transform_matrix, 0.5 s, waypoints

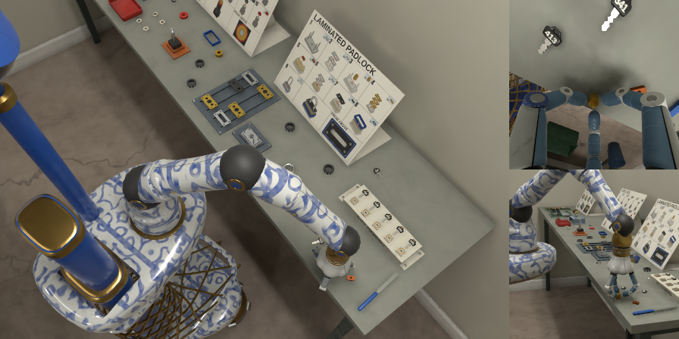R 247 -473 15, -2 1 -100, -26 -96 -1, 26, tips 0 -21 133, 18 11 133, -18 10 133. Base. Camera -172 -545 1285, 38 31 -87, 62 -78 0
matrix: 0.965 -0.263 -0.016 0.247 -0.263 -0.965 0.014 -0.473 -0.019 -0.010 -1.000 0.015; gripper: 0.026; thumb: 0.000 -0.021 0.133; index: 0.018 0.011 0.133; middle: -0.018 0.010 0.133
base: 0.000 0.000 0.000

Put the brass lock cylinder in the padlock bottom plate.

matrix: 0.965 -0.263 -0.015 0.247 -0.262 -0.965 0.013 -0.473 -0.018 -0.009 -1.000 0.015; gripper: 0.014; thumb: 0.000 -0.016 0.133; index: 0.014 0.008 0.133; middle: -0.012 0.007 0.133
